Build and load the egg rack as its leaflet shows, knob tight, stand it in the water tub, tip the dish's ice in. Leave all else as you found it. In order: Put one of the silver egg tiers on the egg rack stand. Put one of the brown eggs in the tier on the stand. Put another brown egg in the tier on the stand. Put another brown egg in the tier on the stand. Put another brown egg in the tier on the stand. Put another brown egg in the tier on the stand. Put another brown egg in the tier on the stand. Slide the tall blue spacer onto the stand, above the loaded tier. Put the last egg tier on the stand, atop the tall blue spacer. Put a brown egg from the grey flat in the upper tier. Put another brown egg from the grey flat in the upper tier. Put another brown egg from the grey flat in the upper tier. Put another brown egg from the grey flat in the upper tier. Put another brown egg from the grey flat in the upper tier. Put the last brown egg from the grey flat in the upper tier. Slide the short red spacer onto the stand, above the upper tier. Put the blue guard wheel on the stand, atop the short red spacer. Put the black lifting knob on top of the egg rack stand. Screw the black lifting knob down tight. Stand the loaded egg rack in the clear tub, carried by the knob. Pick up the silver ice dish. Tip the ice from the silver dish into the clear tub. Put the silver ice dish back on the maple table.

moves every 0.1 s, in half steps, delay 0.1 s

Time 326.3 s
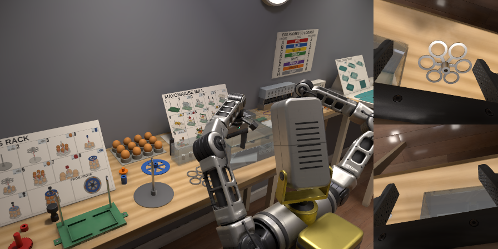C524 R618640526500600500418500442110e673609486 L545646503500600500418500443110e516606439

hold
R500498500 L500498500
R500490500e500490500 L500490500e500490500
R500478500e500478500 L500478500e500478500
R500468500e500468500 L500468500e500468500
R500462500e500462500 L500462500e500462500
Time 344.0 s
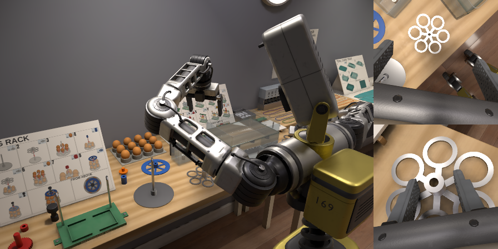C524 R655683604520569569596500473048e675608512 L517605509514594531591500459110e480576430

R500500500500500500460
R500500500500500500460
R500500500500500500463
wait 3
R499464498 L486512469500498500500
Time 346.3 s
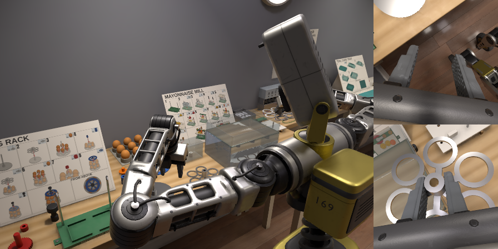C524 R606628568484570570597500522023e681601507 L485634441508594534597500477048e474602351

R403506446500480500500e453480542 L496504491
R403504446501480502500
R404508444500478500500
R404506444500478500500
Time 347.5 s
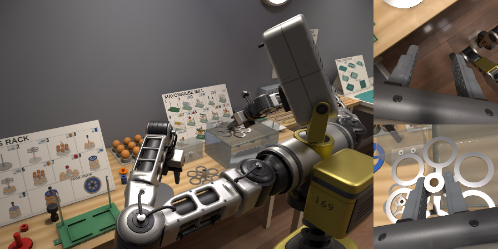C524 R543632531455569556577499563023e631593529 L484635438508594534597500477048e475602350

R405504443500480500500
R405504441498478501500
R405506441499478503500e415498485
R405506443501480502500
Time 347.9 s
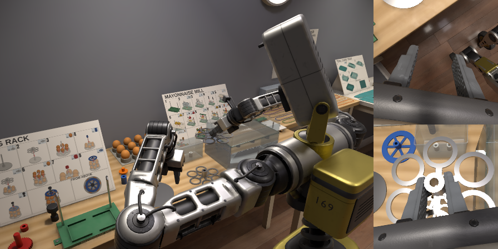C524 R522634518447570548567500575023e611593527 L484635438507594534597500477048e475602350

R405504443501480502500
R405504441500480500500
R405502443500480500500
R405504441500478500500
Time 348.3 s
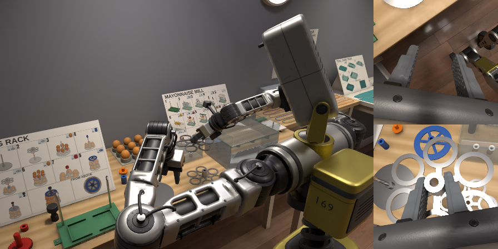C524 R501635506440570540555499584023e593594520 L484635438507594534597500477048e475602350

R408504444501480502500e432506458
R423502453501484502500e447502462
R444502466501486502500
R471500482
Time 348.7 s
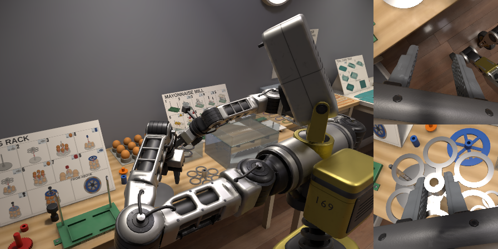C524 R482636494435570531543499590023e580596512 L484635438508594534597500477048e475602350

R489498496
R498498501
hold
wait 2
R473500488
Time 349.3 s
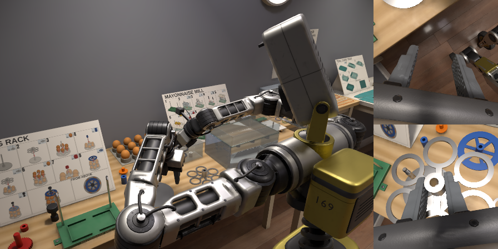C524 R480636493434569530541500591023e579596511 L484635438508594534597500477048e475602350

R445502474
R434504468
R440502472
R459506481
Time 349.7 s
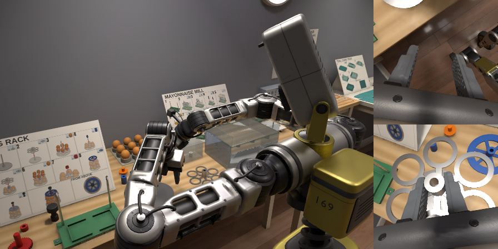C524 R468637488435570530541499591023e569598500 L484635438508594534597500477048e475602350

R478512490
R492520497
R497524499
R500516500
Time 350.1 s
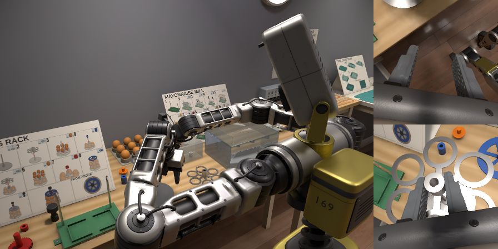C524 R464641486434569530541499591023e567600497 L484635438508594534597500477048e475602350

R500504500
hold
hold
R500504500
R499506498
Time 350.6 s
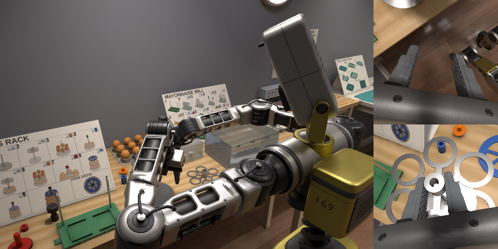C524 R464642486434569530541500591023e567601497 L484635438508594534597500477048e475602350

R499508498
R500508500
R500508500
hold
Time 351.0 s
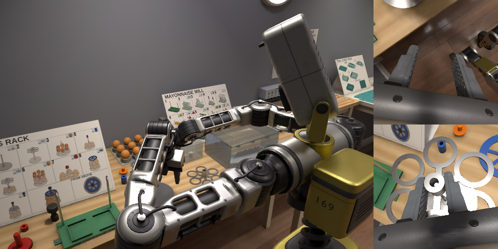C524 R464643485434569530541499591023e566601497 L484635438508594534597500477048e475602350

hold
hold
R499506503
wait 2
R497508503
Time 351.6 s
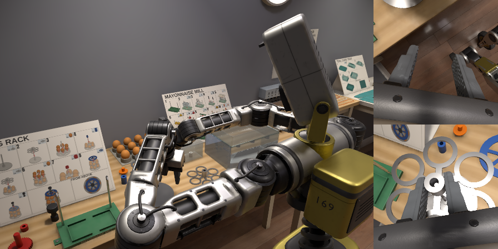C524 R464643485434569530541500591023e566601497 L484635438508594534597500477048e475602350

hold
R499504503
hold
hold
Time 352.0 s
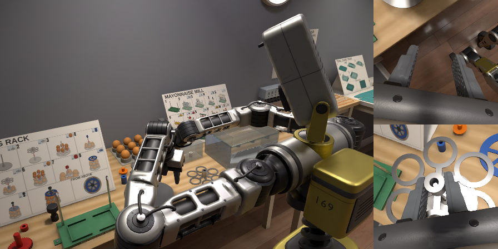C524 R464644486434569530541500591023e566602497 L484635438508594534597500477048e475602350

R500498500
R500504500
R500534500
R500568500
R500588500
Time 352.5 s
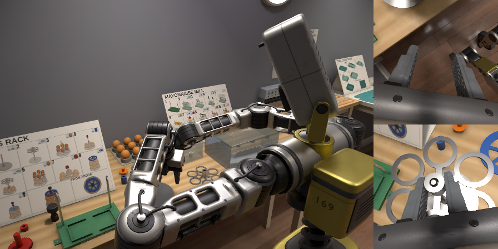C524 R464652486434569530541499591023e566606496 L484635438508594534597500477048e475602350

R502594499
R502592499
R502582499
R502560499
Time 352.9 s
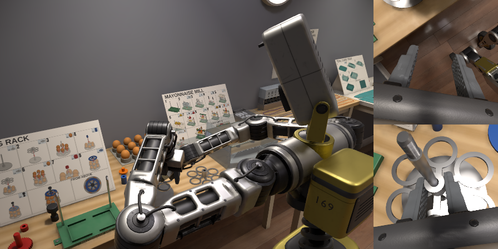C524 R464672486434569530541500591023e566617493 L484635438508594534597500477048e475602350

R500538500
R500518500
R502504499500500500516
R502502499
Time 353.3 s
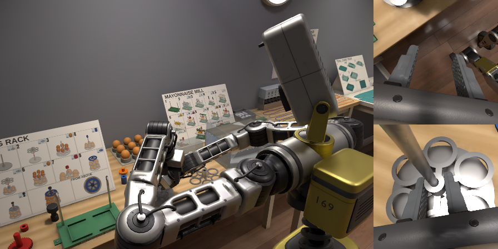C524 R464677486434569530541500591027e566620492 L484635438508594534597500477048e475602350

hold
hold
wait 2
R518474492e510476524
R539448483
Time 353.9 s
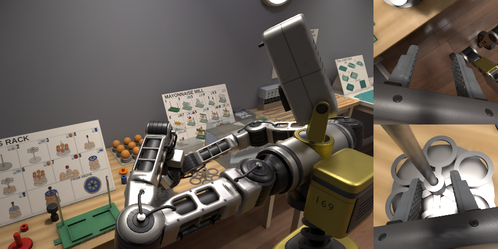C524 R465675485434569530541500591039e566618494 L484635438508594534597500477048e475602350

R550436480
R548432479
R531424486
R515416494
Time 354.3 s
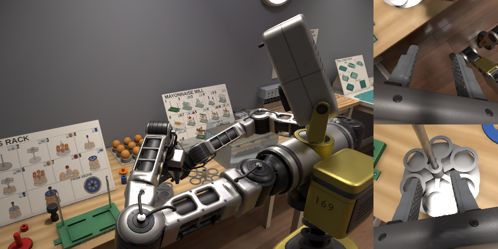C524 R474660481434569530541500591039e571609502 L484635438508594534597500477048e475602350

R504408498
R500402500
R500402500e502442499
R500402500
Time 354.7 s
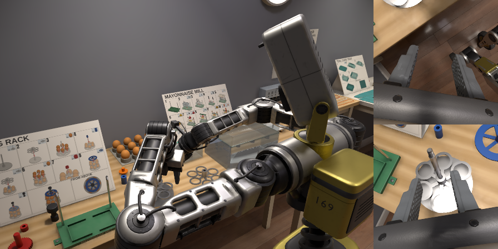C524 R475639481434569530541500591039e572597504 L484635438508594534597500477048e475602350

R500400500
R500400500
R500402500
R500406500
